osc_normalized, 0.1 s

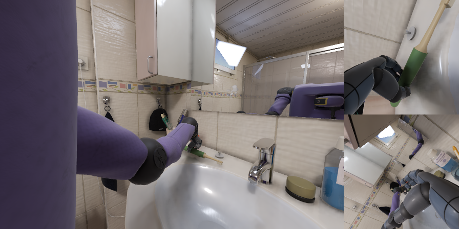R 451 -48 289, -33 93 16, 93 35 -14, 83, tips 17 -11 104, 26 92 107, 7 92 107. L 669 483 37, 0 50 -87, -100 -1 -1, 22, tips 17 -22 105, 26 -59 106, 7 -59 106. Head 52 6. Camera 210 72 297, 62 78 -11, 78 -62 0

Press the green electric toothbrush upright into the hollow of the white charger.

[0.000, 0.000, 0.000, 0.000, 0.000, 0.000, -1.00, 0.000, 0.000, 0.000, 0.000, 0.000, 0.000, 0.000, 0.000, 0.000, -0.019, 0.033, 0.093, -0.058, -0.053, 0.028, 0.83, 0.000, 0.000, 0.000, 0.000, 0.000, 0.000, 0.000, 0.000, 0.000, 0.000, 0.000]
